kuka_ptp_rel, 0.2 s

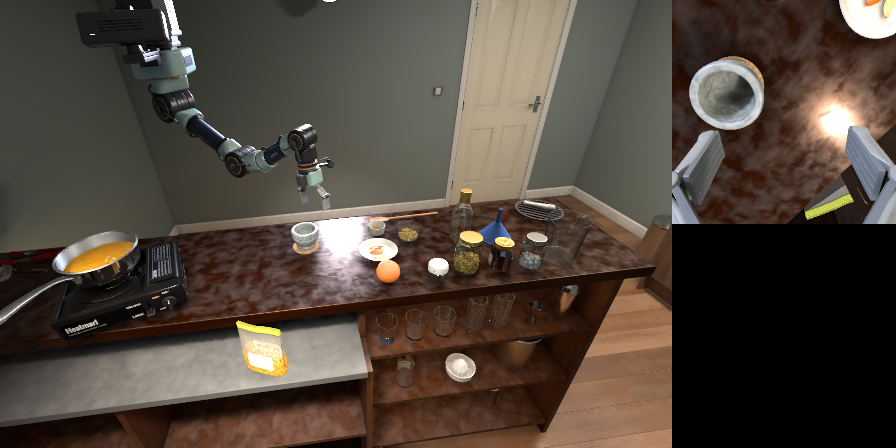R joints -52 54 65 1 -114 -77, 372 487 1247, 4 9 -100, 77 63 9, 96. Torso joints 577. Base. Camera 1388 464 1786, -85 7 -52, 12 99 -5

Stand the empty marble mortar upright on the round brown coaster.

END
